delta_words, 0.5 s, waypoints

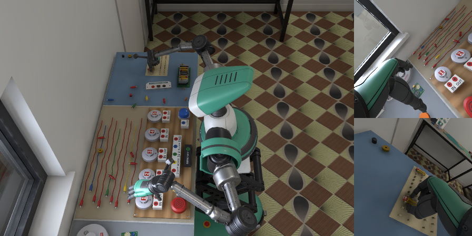R -225 1546 1728, -9 100 1, 6 -1 100, 9, tips 15 30 124, 15 64 125, 6 43 74, -10 40 66, -22 39 59. L -177 1318 687, 0 100 0, 95 0 -31, 96, tips 15 12 123, 21 -106 124, 4 -106 125, -13 -107 122, -28 -104 102. Base. Camera 1563, -3 77 64, 100 4 0

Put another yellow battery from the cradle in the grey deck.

R right 0 tipaway 0 close 9t501510498i501490498m500500499r500500499l500500499 L away 1 tipaway 0 B500500500
